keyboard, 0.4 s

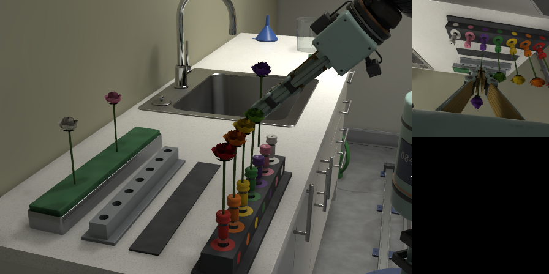R 115 338 993, -67 70 24, -33 0 -94, 2. Base. Camera 562, 0 38 93, 100 0 0

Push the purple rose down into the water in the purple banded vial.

> d1 f5 x2
